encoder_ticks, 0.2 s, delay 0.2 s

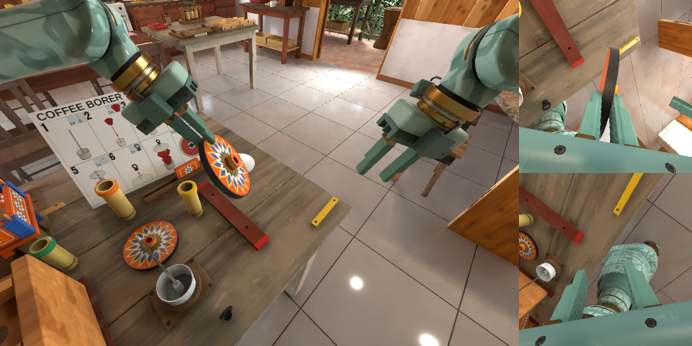R joints 117 61 -96 114 141 -93 80, 444 -215 275, 1 36 -93, 0 -93 -36, 44. L joints 114 46 -91 105 142 -79 86, 483 100 316, 2 -56 -83, 11 -82 56, 11. Torso joints 288. Base. Head 0 45. Camera 168 0 546, 71 0 -71, 0 -100 0
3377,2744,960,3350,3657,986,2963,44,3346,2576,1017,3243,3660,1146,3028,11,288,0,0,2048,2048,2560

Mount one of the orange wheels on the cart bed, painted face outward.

3513,2784,896,3318,3752,692,3046,44,3394,2673,976,3197,3719,989,3065,0,288,0,0,2048,2048,2560
